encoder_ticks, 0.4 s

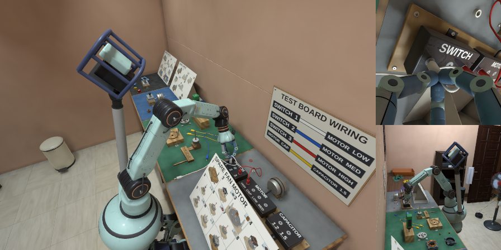R joints -20 20 91 -35 71 121, 484 42 96, 4 -51 -86, 7 -86 51, 2, tips 0 -9 144, 8 3 145, -9 4 145. Torso joints 157. Base. Camera 101 -639 899, 18 78 -59, 95 -29 -9
1823,2278,3081,1645,2856,3423,2,0,-9,144,8,3,145,-9,4,145,157,0,0,2048

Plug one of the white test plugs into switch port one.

1822,2293,3090,1641,2839,3437,0,0,0,140,-6,-3,136,5,-3,136,157,0,0,2048
